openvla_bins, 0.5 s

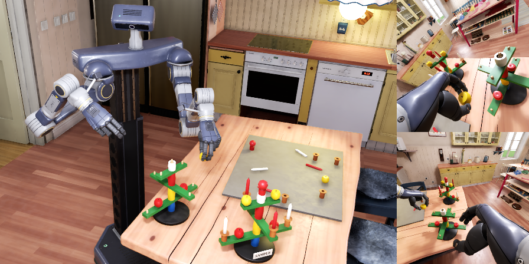R -295 -6 1498, 44 59 68, 57 40 -71, 46, tips 15 16 125, 23 77 126, 6 78 126, -10 40 66, -21 39 59. L 21 93 1627, -12 90 43, -31 -44 84, 25, tips 15 -26 124, 24 -66 125, 6 -67 125, -10 -42 56, -22 -42 51. Base. Camera 1063, 4 -89 -46

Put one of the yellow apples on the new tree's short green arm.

128 128 128 128 128 128 123 128 128 128 128 128 128 128 128 128 128 128 128 128 128 128 81 117 97 125 167 149 27 128 128 128 128 128 128 128 128 128 128 128 128 128 128 128 128 128 128
